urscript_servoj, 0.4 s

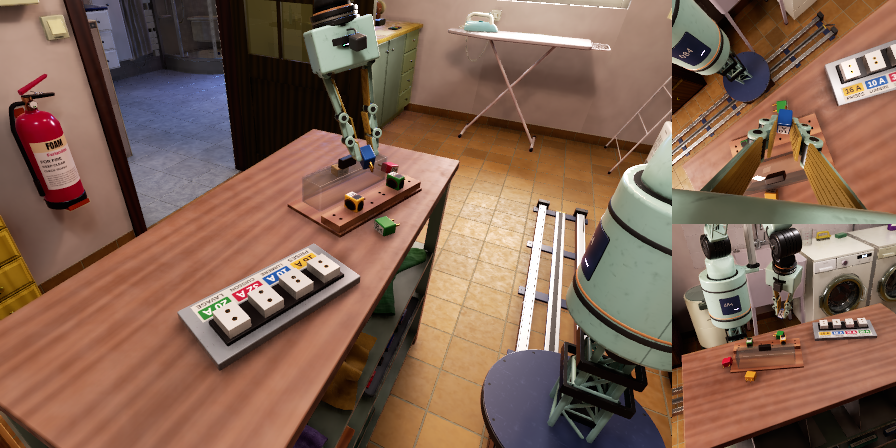R joints -14 35 106 5 56 56, 646 181 1035, -31 0 -95, 68 70 -22, 24. Torso joints 162. Base. Camera 346 917 1365, 36 -75 -56, -89 -46 3
servoj([-0.2476, 0.6153, 1.8485, 0.0880, 0.9820, 0.9837])
rq_move(220)
set_torso([0.162])
set_base([0.000, 0.000, 0.0000])

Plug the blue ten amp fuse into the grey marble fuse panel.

servoj([-0.4866, 0.5919, 1.8745, -0.2754, 0.9253, 1.3774])
rq_move(228)
set_base([0.000, 0.000, 0.0001])
